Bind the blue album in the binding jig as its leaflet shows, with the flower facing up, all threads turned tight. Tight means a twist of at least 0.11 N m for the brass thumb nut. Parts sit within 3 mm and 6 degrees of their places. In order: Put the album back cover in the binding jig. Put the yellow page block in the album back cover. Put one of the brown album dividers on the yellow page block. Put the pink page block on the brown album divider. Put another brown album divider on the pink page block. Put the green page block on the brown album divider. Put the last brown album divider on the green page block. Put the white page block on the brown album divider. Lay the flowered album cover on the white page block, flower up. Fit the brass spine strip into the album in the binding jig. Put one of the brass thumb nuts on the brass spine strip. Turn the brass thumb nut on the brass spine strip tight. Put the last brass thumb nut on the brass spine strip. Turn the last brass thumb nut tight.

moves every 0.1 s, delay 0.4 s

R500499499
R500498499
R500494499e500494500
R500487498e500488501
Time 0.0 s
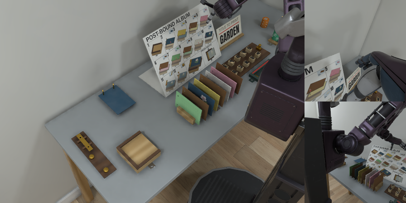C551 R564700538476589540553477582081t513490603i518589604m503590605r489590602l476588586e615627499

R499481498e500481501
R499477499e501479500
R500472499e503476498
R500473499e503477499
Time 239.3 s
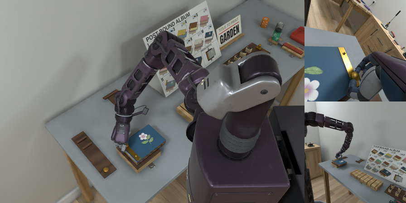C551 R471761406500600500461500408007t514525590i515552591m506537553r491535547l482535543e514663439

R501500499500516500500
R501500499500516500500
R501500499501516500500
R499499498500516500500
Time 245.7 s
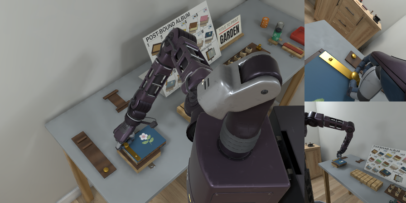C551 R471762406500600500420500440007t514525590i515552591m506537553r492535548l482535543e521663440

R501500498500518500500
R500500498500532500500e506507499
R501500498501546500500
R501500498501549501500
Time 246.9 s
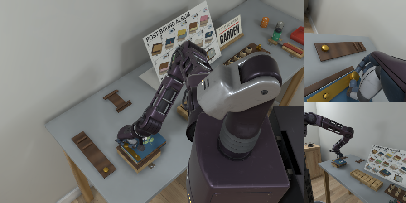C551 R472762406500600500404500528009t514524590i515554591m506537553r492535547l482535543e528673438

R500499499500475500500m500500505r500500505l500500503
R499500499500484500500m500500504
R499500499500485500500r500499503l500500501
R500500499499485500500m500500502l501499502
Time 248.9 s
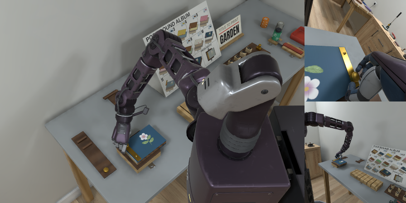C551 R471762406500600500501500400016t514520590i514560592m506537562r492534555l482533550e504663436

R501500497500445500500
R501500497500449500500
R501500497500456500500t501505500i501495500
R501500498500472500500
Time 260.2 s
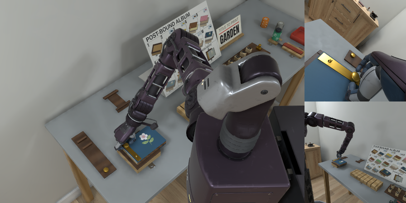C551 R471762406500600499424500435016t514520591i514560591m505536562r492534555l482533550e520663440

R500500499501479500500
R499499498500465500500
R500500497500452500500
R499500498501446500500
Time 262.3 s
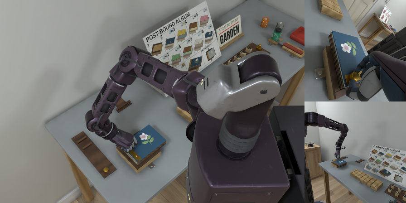C551 R472762405500600500599500489010t515523591i514555592m505536562r492534555l482533550e484667424

R500500500500551500500r500500498
R500499500500557500500t501503499i500497499m500500497r500500498l500500498
R500499500500557501500i501496499r500500498l500500498
R500499500500557501500t502504498i501495498m500500498r500500498
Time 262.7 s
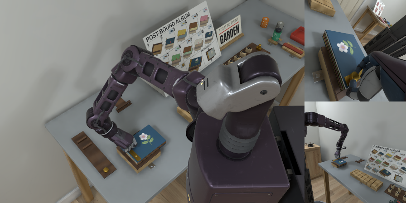C551 R472762405500600500594500465007t514525590i515552591m505537559r492534553l483533548e488667426

R500499500500557501500t501505498m500501498r500500498l500501498
R501499500499558500500i501494497
R501499500499558501500t501507498i501493498m500501498r499501498
R501499500500552501500l500501499
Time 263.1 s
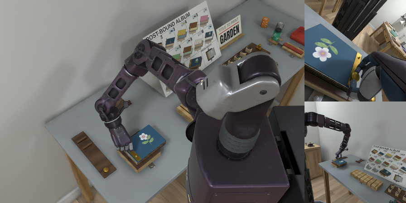C551 R471762405500600501539500408007t514525590i515552591m505537555r492534550l483533545e501666434

R501499499500547501500
R501499499500539500500
R501499499500528499500
R501500499500519500500i501494497r500501499l500501500
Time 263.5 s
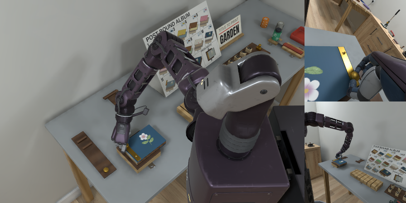C551 R471762406500600500460500408007t514525590i515552591m505538553r492534548l482534544e514663439

R501500499500516500500
R501499499500516500500
R500499499500516500500
R500499499500516500500
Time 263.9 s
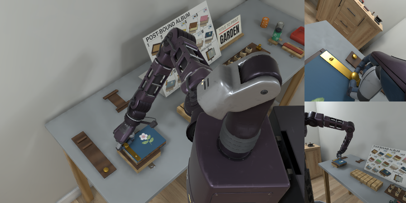C551 R471762406500600500420500440007t514525591i515552592m505538553r491535547l482535543e521663440

R500500499501522500500
R501500498501537501500
R501499498500547501500
R501499498500546500500
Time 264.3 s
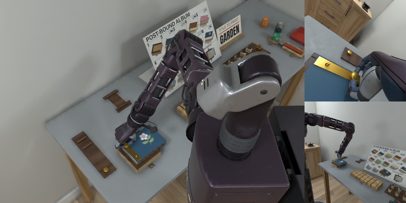C551 R472762406501600499409500458007t514525591i515552592m505538553r491535547l482535543e526665440

R501499498500536500500t501504498i501496498r500501500
Rt500501500i500499500r500501500
R500500498500500500500t500498500i500502500r500499500
R499500499500485500500t499496500i499504500r500499500
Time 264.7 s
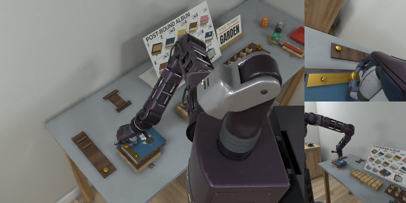C551 R472762406500600500401500510007t514525591i515552592m505538553r491535547l482535543e528672439

R499500499501471500500t499494500i499507500m500500501r500499501l500499501
R499499499501457500500t500494500i499506499m500499505r500499503l500500502
R499499499500455500500t500498500i499503500m500498506l500499503
R500499500500465500500t501500500m500499506r500499506l501498503
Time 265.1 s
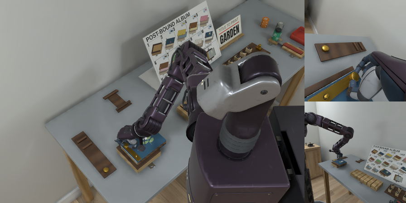C551 R472762406500600499404500529009t514524591i515554592m505538553r492535547l482535543e529673438

R500499499500478500500m500500505l501498504
R499499498499484499500
R499500499500485499500l500500503
R499500499500485500500m500500501r500500501
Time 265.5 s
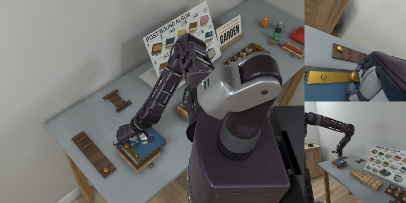C551 R472762406500600500403500474017t513519591i514560592m505536558r492534550l482534545e527666440

R500500499500485500500r500500501
R499499499500484500500
R499499499500484500500
R499499499500483500500
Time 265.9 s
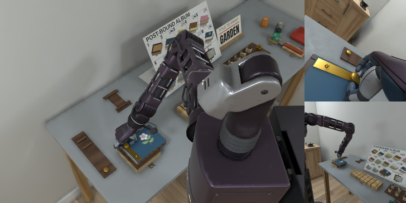C551 R472762406500600500413500451016t514519591i514559592m505536562r492533554l482533549e524665440

R500500499500481500500e487497498
R501500499500481500500
R502501499500482499500
R500499499500478499500
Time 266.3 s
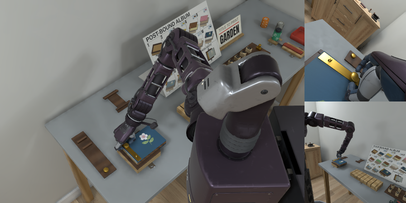C551 R471761406500600500426500433016t514519591i514559592m505536562r492533555l482533550e518662440

R499499498500465500500
R499500497501452500500
R500500498501446500500
R500500498501445499500
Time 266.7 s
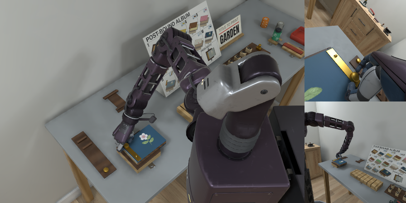C551 R472762406500600499447499415016t514519591i514559592m505536562r492533555l482533550e513662439

R500500498500444499500
R500499497500444499500
R501499497500445500500
R501500498500445500500
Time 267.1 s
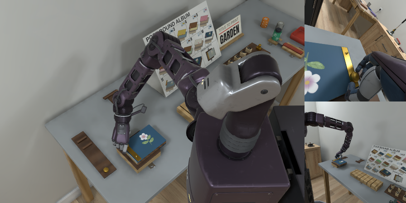C551 R472762406500600500512500401016t514519591i514559592m505536562r492533555l482533550e502664435

R501500498500450500500
R501500497500457500500t500505500i501494500
R501500497501472500500
R501500498501486500500i501494500
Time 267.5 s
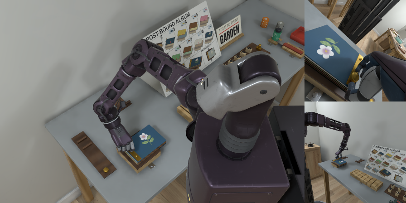C551 R472761406500600500579500439016t514519591i514559592m505536562r492533555l482533550e489666428

R501499499500494500500
Ri500500499
Rt500498499i500497498
Rt500501498i501495497m500500499r500501499l500500499
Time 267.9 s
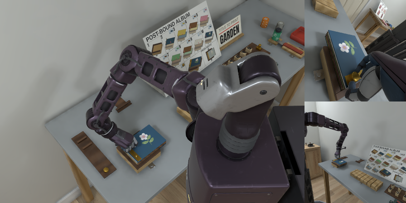C551 R472762405500600500599500486010t514523591i515555592m505536562r492533555l482533550e484666424

R500500498500503500500t500504498i501492497m500500497r500500497l501500498
R500500499500513500500
R500500499500526500500t500506498i501493497m500500497r500500498l501500498
R500500499500541500500t501503499i501495498m500500497r500500498l500500498
